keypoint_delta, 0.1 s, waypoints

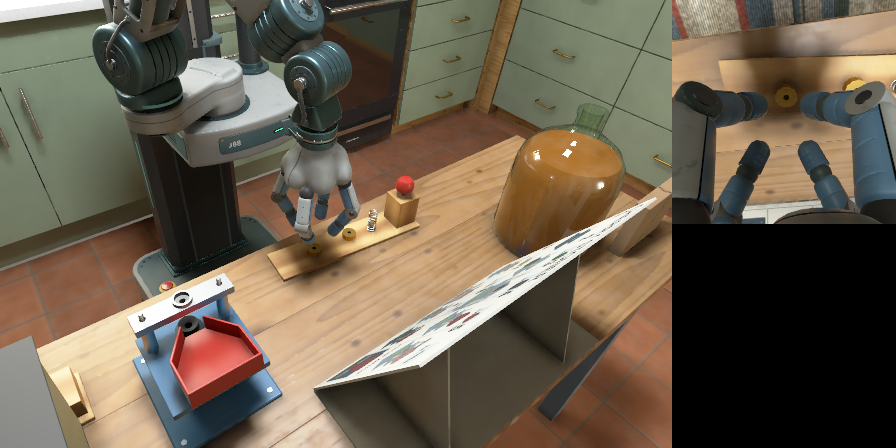R -9 526 596, 1 100 -2, 96 -1 -27, 44, tips 0 -32 157, 32 0 157, 0 32 158, -32 0 157. Base. Camera 1354, 3 66 75, 100 -5 0

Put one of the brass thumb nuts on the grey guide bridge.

R501506499495499504505500505t500499500i500500499m500501499r499500499 B500500500
